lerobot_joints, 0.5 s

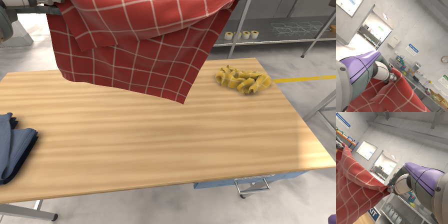R joints 144 77 -119 117 84 -12 16, 531 -204 1272, 58 40 -71, 58 40 71, 0, tips 16 43 124, 22 55 126, 6 47 123, -12 47 122. L joints 57 71 -33 129 20 -37 137, 533 196 1270, 60 -78 -17, -80 -58 -17, 0, tips 15 -42 126, 22 -53 126, 5 -48 124, -13 -47 122. Torso joints 497. Base. Head -5 52. Camera 123 -6 1383, 61 -5 -79, -9 -100 0
{"right_j1.pos": 143.7, "right_j2.pos": 77.1, "right_j3.pos": -118.7, "right_j4.pos": 116.8, "right_j5.pos": 83.9, "right_j6.pos": -11.7, "right_j7.pos": 16.5, "right_grip.pos": 0, "right_thumb_x.pos": 16.1, "right_thumb_y.pos": 42.6, "right_thumb_z.pos": 124.5, "right_index_x.pos": 22.1, "right_index_y.pos": 55.3, "right_index_z.pos": 126.4, "right_middle_x.pos": 5.6, "right_middle_y.pos": 47.1, "right_middle_z.pos": 123.2, "right_ring_x.pos": -12.3, "right_ring_y.pos": 46.8, "right_ring_z.pos": 121.9, "left_j1.pos": 56.9, "left_j2.pos": 71.4, "left_j3.pos": -32.7, "left_j4.pos": 129.0, "left_j5.pos": 20.0, "left_j6.pos": -37.3, "left_j7.pos": 136.6, "left_grip.pos": 0, "left_thumb_x.pos": 15.2, "left_thumb_y.pos": -41.7, "left_thumb_z.pos": 125.7, "left_index_x.pos": 22.0, "left_index_y.pos": -52.9, "left_index_z.pos": 126.5, "left_middle_x.pos": 4.6, "left_middle_y.pos": -47.7, "left_middle_z.pos": 124.4, "left_ring_x.pos": -12.9, "left_ring_y.pos": -47.1, "left_ring_z.pos": 121.6, "t1.pos": 496.9, "forward.pos": 0.0, "left.pos": 0.0, "turn_left.pos": 0.0, "pan.pos": -4.9, "tilt.pos": 52.0}

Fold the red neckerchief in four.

{"right_j1.pos": 143.7, "right_j2.pos": 77.2, "right_j3.pos": -118.7, "right_j4.pos": 116.8, "right_j5.pos": 84.1, "right_j6.pos": -11.7, "right_j7.pos": 16.3, "right_grip.pos": 0, "right_thumb_x.pos": 20.6, "right_thumb_y.pos": 81.0, "right_thumb_z.pos": 101.5, "right_index_x.pos": 18.7, "right_index_y.pos": 28.6, "right_index_z.pos": 113.3, "right_middle_x.pos": 4.9, "right_middle_y.pos": 40.2, "right_middle_z.pos": 118.3, "right_ring_x.pos": -12.3, "right_ring_y.pos": 46.8, "right_ring_z.pos": 121.9, "left_j1.pos": 57.0, "left_j2.pos": 71.3, "left_j3.pos": -32.8, "left_j4.pos": 129.0, "left_j5.pos": 19.9, "left_j6.pos": -37.4, "left_j7.pos": 136.5, "left_grip.pos": 0, "left_thumb_x.pos": 21.0, "left_thumb_y.pos": -87.0, "left_thumb_z.pos": 100.3, "left_index_x.pos": 17.8, "left_index_y.pos": -23.7, "left_index_z.pos": 111.1, "left_middle_x.pos": 4.9, "left_middle_y.pos": -36.7, "left_middle_z.pos": 117.6, "left_ring_x.pos": -12.9, "left_ring_y.pos": -47.0, "left_ring_z.pos": 121.6, "t1.pos": 496.9, "forward.pos": 0.0, "left.pos": 45.9, "turn_left.pos": -0.1, "pan.pos": -5.1, "tilt.pos": 51.9}
